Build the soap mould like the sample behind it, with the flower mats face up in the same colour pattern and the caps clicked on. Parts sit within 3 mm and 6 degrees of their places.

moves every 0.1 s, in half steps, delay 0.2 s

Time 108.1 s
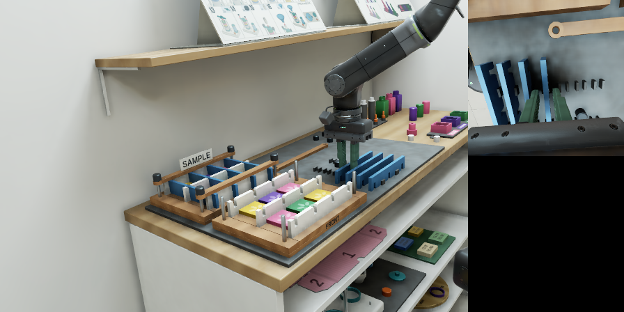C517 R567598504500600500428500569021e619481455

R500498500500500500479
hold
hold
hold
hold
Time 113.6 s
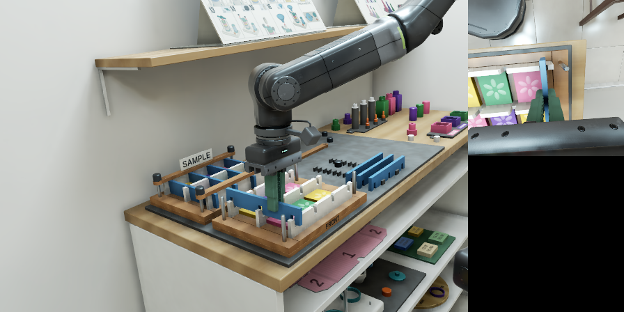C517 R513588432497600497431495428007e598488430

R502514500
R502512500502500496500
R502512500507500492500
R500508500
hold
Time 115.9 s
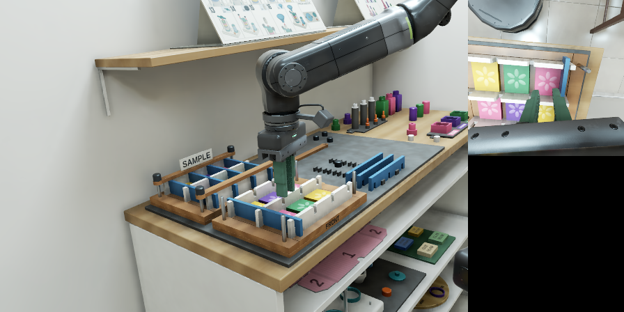C517 R522580440500600500450500413018e606484433

R562492559500462500500
R563494561502462500500
R565496563502462500500
R569498566500462498500
R571500568500462498500
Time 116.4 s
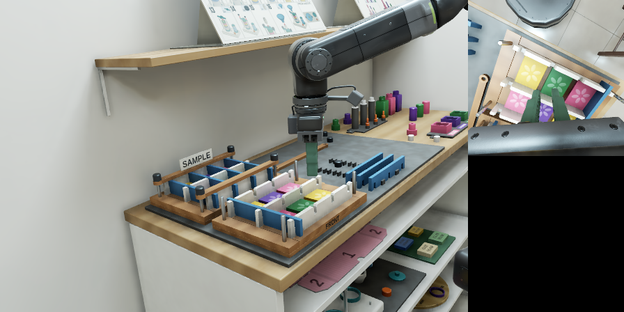C517 R539578457499600500485500401018e620479438

R571502570500462500500
R573506570502462500500
R575508570502462500500
R573510570500462500500
R573512570500462500500
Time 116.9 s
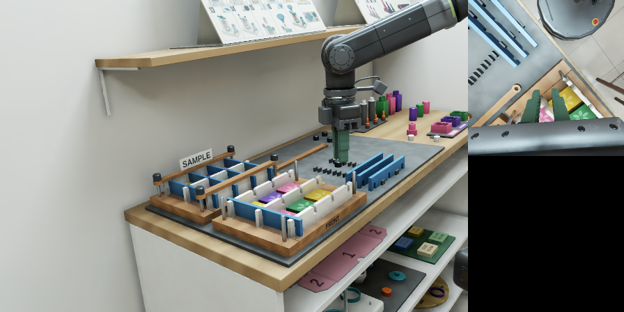C517 R558580476500600500521500402018e632476442

R573516570502462498500
R573518570502462498500
R571518568502462500500
R565518563502466500500
R556518555502470498500
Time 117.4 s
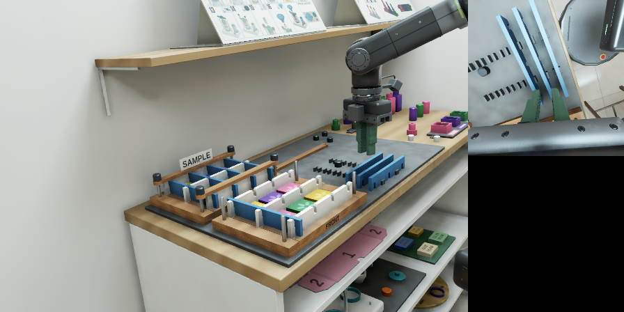C517 R578584495499600499555500416018e637476444

R543514543502476498500
R532510533500482500500
R521506520500488500500
R511502511502492500500
hold
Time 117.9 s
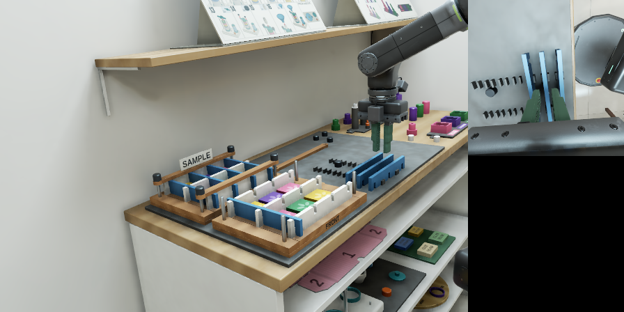C517 R589588506500600499571500430018e637476447

R502500500
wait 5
R498500498
hold
hold
hold
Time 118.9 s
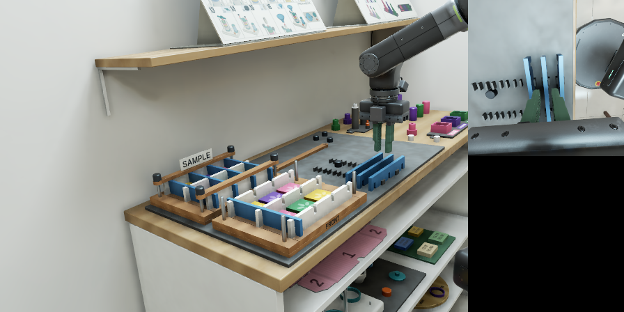C517 R590588506500600500572500431018e637476447

R502512500
R502528500
R502536500
R500536500
R500528500
R500518500
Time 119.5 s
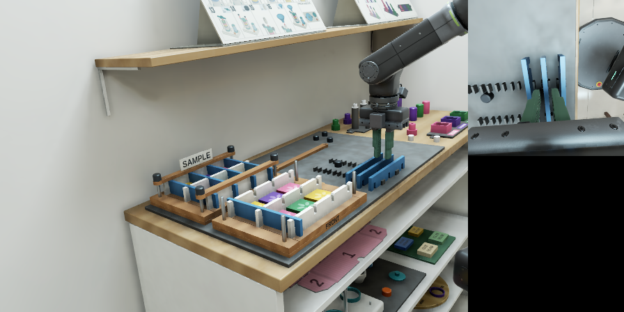C517 R590594507500600500572500431018e633477451

R502508498
hold
hold
R500500500500500500482
hold
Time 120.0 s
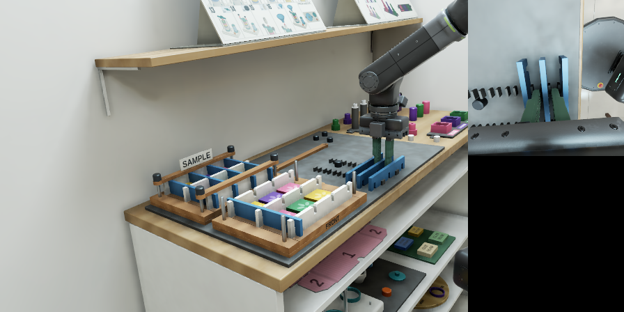C517 R590598506500600500572500431018e631477452

hold
hold
hold
hold
R502498500
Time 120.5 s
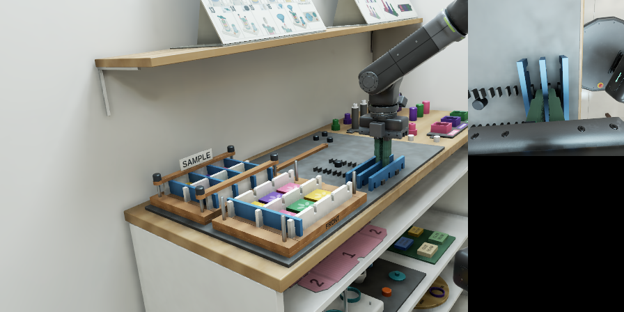C517 R590598507500600500572500431007e631477452

R502486500
R500472498
R498462496500504500500
R493454491500508500500
R481452480500516500500
R472452470500524500500
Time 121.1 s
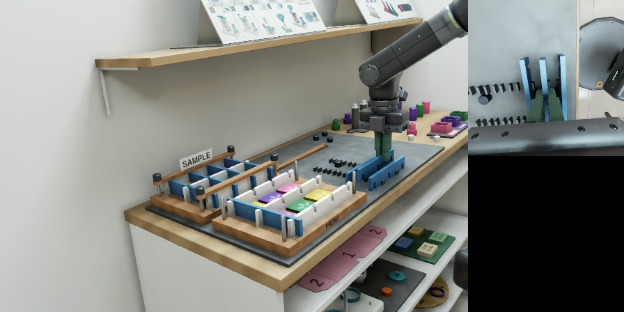C517 R589592506500600500571500429007e636476448

R461458461498530500500
R453464454498536500500
R450472452500538500500
R448478448500536502500
R446482446498536502500
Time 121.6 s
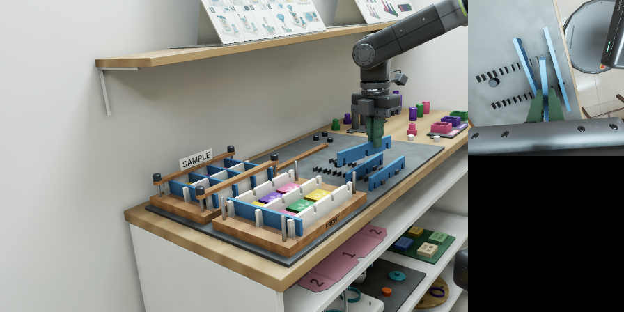C517 R579580496501600500549500413007e639475443

R444484445498536500500
R442488445500538500500
R442492443500538502500
R440492443498536502500
R440494443498536500500
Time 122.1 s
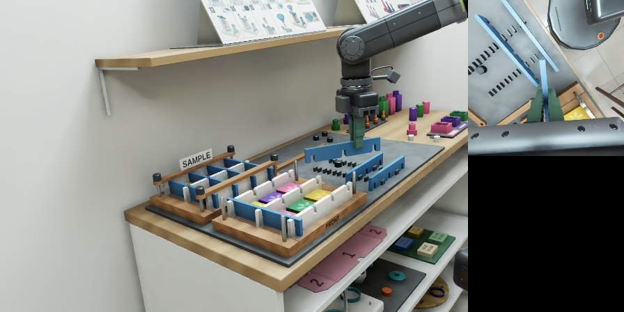C517 R563576481501600501515501401007e635476441

R440498443500538500500
R442500443500538502500
R444500445498536502500
R444502445498536502500
R444506445500536502500
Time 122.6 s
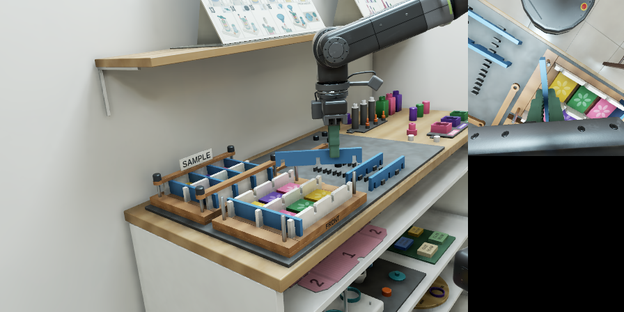C517 R547575465501600500480501402007e625477440

R448510448500536500500
R450512452500538500500
R453512454500536502500
R463512459498532502500
R470512468498528502500
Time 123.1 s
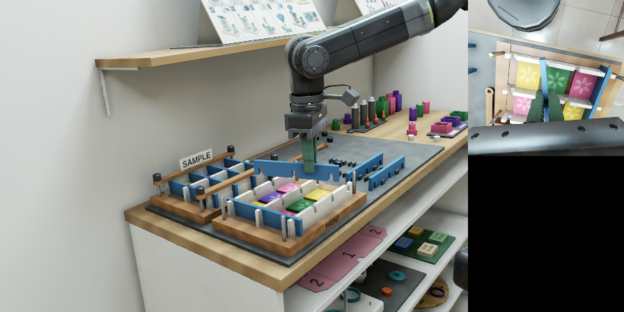C517 R531578450501600501447501415007e613481436

R478510478500520500500
R485508485500512500500
R494510494500508502500
R500510498
R502506500
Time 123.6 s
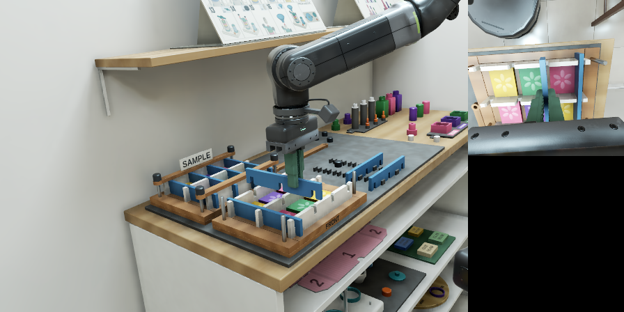C517 R524581443500600500431500428007e607483434

hold
hold
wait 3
R504498502
hold
hold
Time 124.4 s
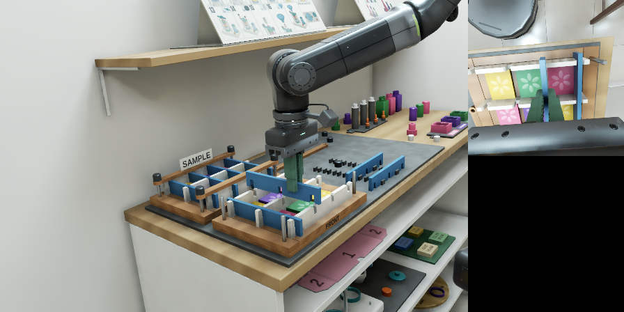C517 R524582443500600500430500428007e607483434

hold
R500502500
R500506500500498500500
R502508500
R502512502500500500500
R502516502
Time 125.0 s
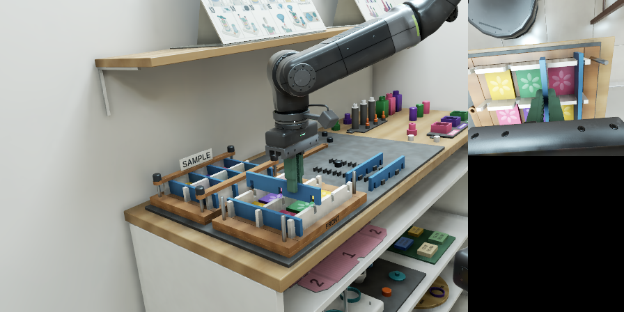C517 R524583443500600500431500428007e607483434

R502520500
R502520500
R502516500
R502514500
R502514500
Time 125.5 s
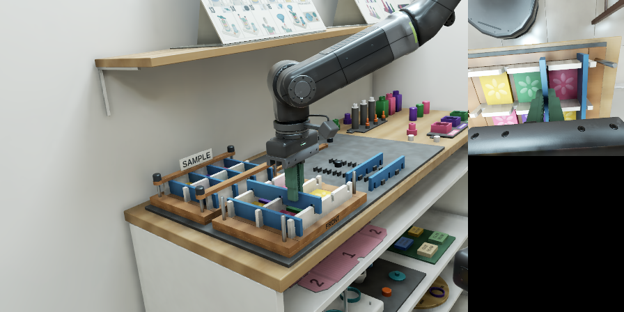C517 R524589443500600500431500428007e604484434

R502514500
R502512500
R502508500
hold
hold
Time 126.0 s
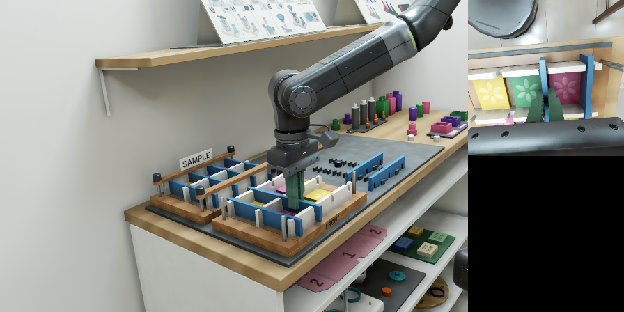C517 R524592443500600500431500428007e603485434

R500500500500500500517
hold
hold
hold
hold
hold
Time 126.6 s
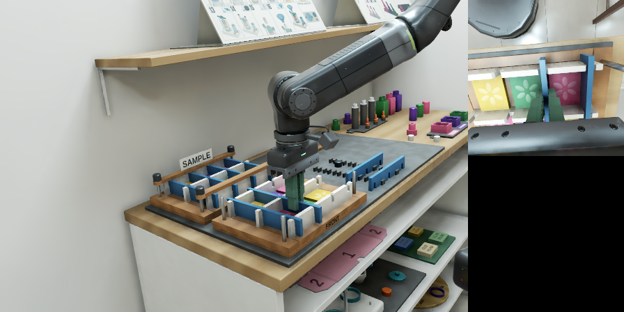C517 R524593443500600500431500428024e602485434

R502490502
R502478502
R506468504500498500500
R511466509500492500500
R521466520500482500506
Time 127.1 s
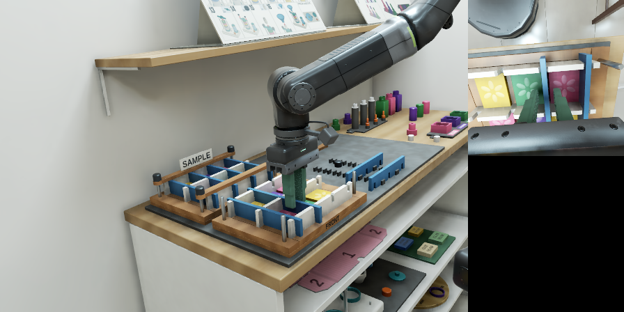C517 R524589444500600500431500427024e605484434

R534466531500474500500
R543472538500468500500
R549478544500464500500
R553484546500462500500
R557488547500462500500
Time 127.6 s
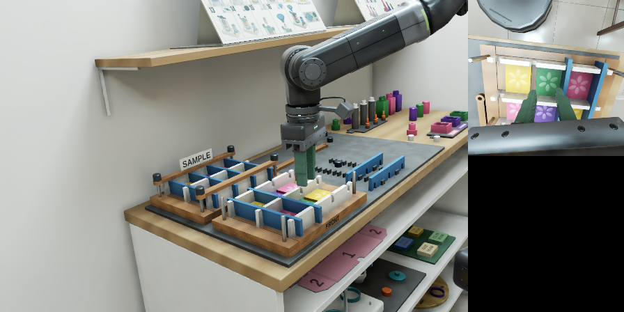C517 R534581452500600500452500412030e615480437

R559492547500462500500
R560494549500462500500
R562496551502462498500
R564498551502462498500
R564502549500462500500
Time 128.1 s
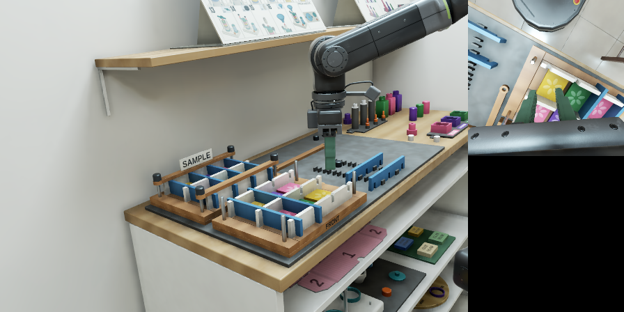C517 R550579466500600500487500401030e628477440

R566504551500462500500
R566506551500462500500
R566508551502462500500
R566510551502462500500
R566512551500462498500
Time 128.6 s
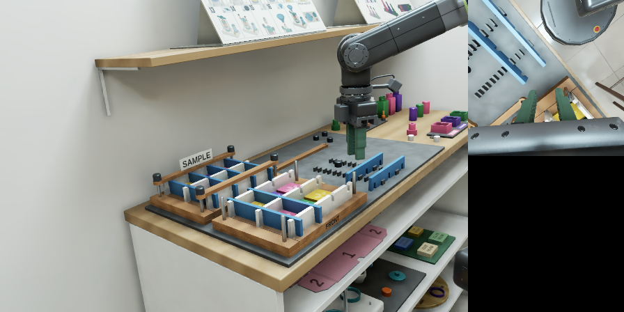C517 R568580480499600500524500403030e638475441

R566516551500462498500
R566518551502462500500
R564518549502464500500
R559518545502466498500
R547516538502472498500
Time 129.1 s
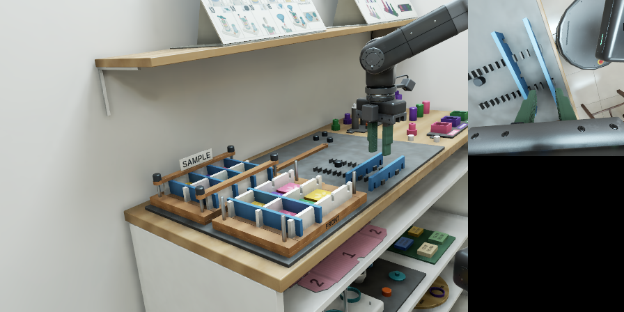C517 R586585494500600500557500418030e642475441

R536512529500478500500
R526506520500484500500
R515504513500490500500
R508502507
hold
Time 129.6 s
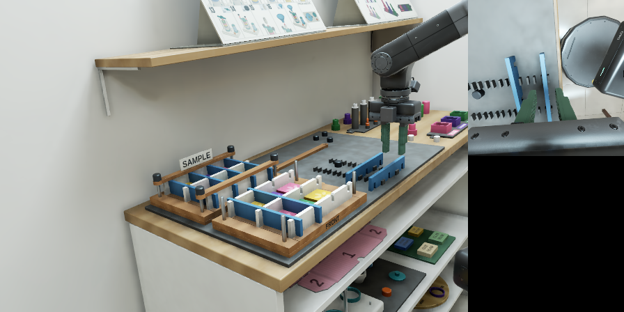C517 R595588501500600499572500430030e642475443

hold
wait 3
R498500498
hold
hold
hold
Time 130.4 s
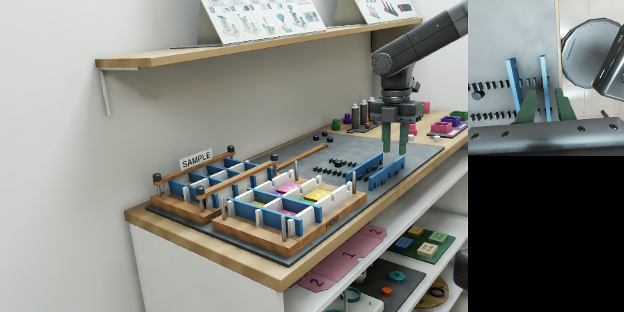C517 R595588501500600500572500430030e642475443

R502514500
R502528500
R500536500500498500500
R500538500
R500530500
R502518500
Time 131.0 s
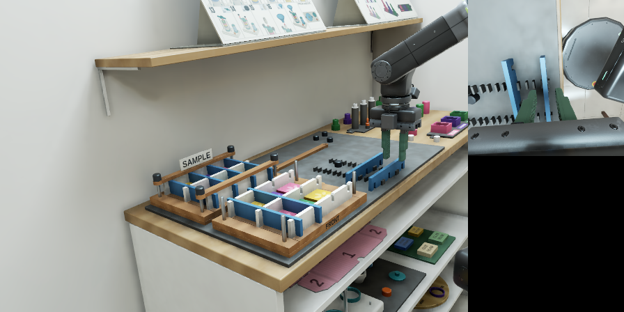C517 R595594501500600500572500431030e638476447

R502508500
hold
hold
R500500500500500500470
hold
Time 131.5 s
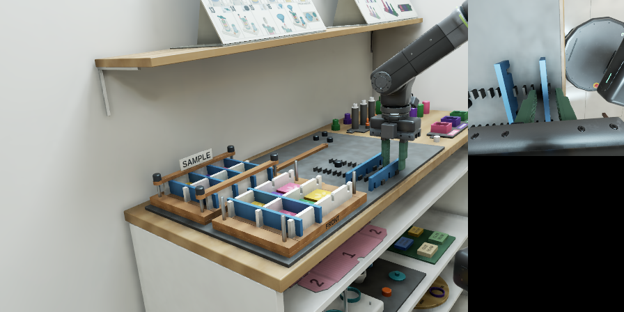C517 R595598501500600500572500431030e636476448

hold
hold
hold
hold
R502496498
R502484498
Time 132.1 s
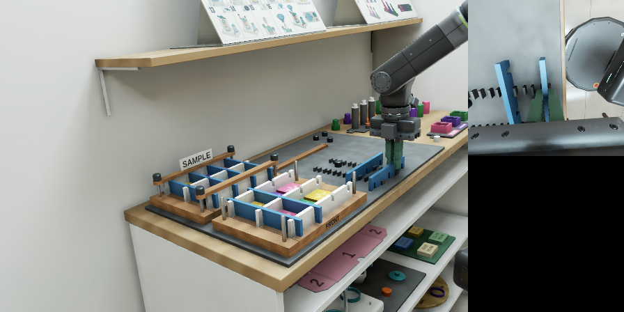C517 R595598501500600500572500431007e636476448

R500472500
R496464498500504500500
R491458491500508500500
R479456482500516500500
R470458476500524500500
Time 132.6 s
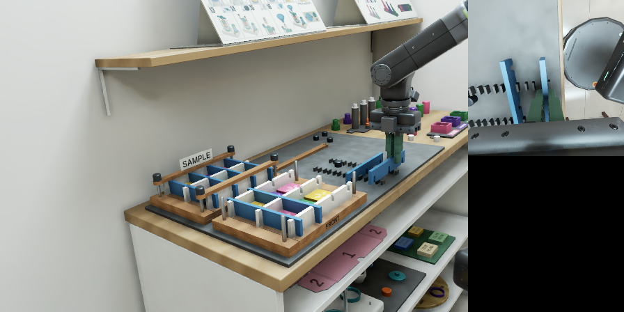C517 R594592501500600500571500429007e640475444

R460462469500530500500
R455466462500534500500
R451472460500536500500
R451476462498538500500
R451480462498538502500
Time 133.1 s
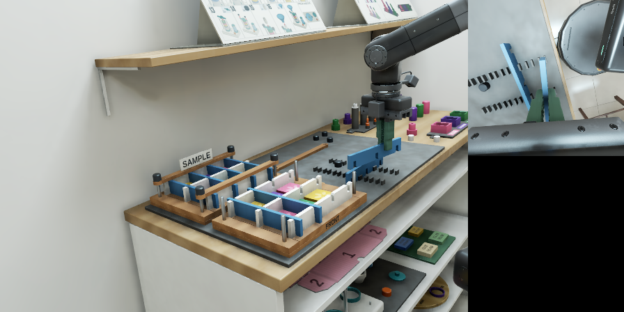C517 R584581493500600501550500413007e644475440

R453484462500536502500
R453486462500536500500
R453488462498538500500
R453488462498538502500
R453490462500536502500
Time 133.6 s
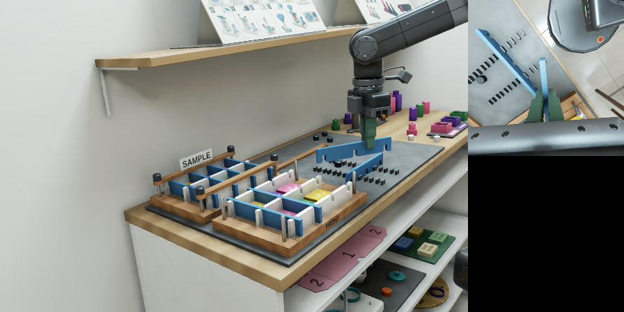C517 R570576482501600500516500401007e640475440

R453494462500536500500
R451494462500538500500
R453496462500538502500
R453498462498536502500
R453502464498536502500
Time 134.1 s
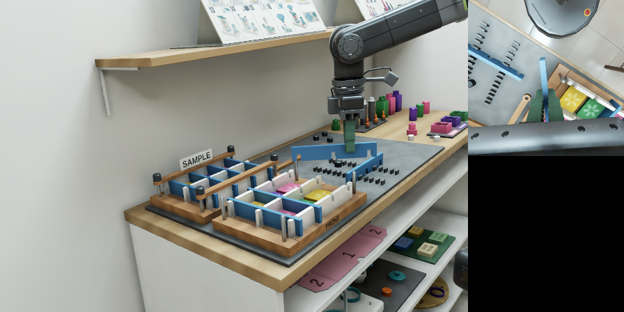C517 R557574471501600501480501402007e633476440

R453508462500536500500
R453512462500536500500
R455514464500536502500
R460518469500532502500
R466518471500528500500
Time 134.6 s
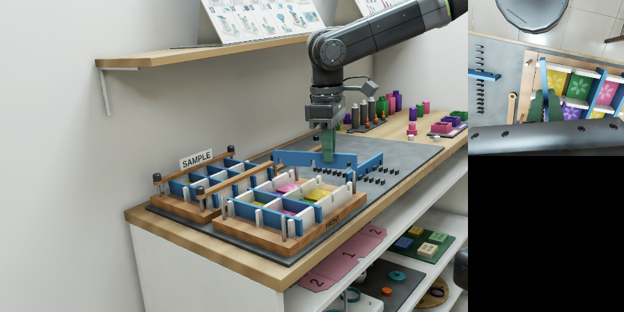C517 R543576461501600500447501415007e623478439

R475514480498522500500
R483512487498514502500
R492512493500506502500
R500512498
R502506500
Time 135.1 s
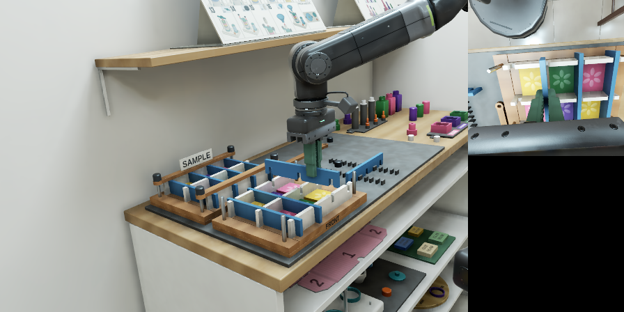C517 R535581455500600500431500428007e616480438

hold
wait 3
R504498502
hold
hold
hold
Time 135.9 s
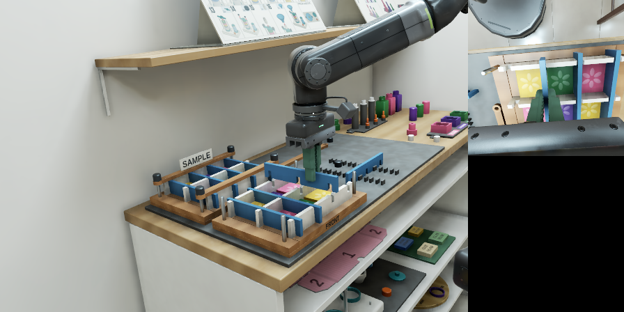C517 R535582455500600500431500428007e615480438

R502502500500502500500
R502506500
R502510502
R502512502
R502516500
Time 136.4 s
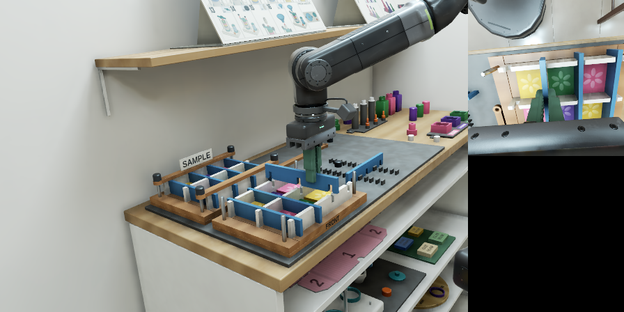C517 R535584455500600500430500428007e615480438

R502520500
R502518500
R502516500
R502516500
R502514500
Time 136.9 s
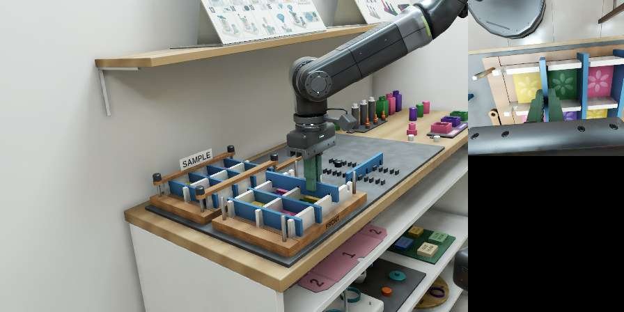C517 R535589455500600500430500428007e612481438

R502514500
R502512500
R502508500
hold
hold
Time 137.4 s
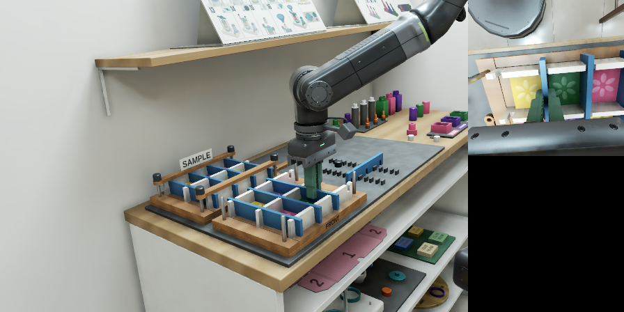C517 R535593455500600500430500428007e610482438

hold
R502498500500500500517
hold
hold
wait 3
R500492502
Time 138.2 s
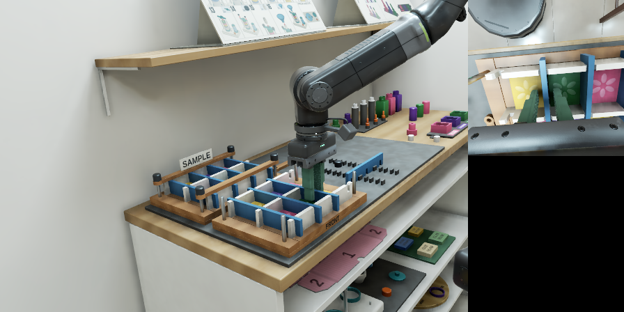C517 R536592455500600500430500428024e610482438

R502480502
R506470504500498500500
R511466509500492500500
R518470522500484500506
R529474534500474500500
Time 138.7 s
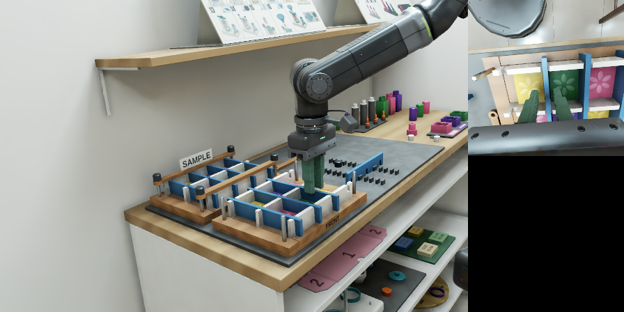C517 R536587456500600500432500426024e614481438

R537480541500466500500
R541486545500464500500
R542492547500462500500
R542498547500462500500
R542500547500462500500
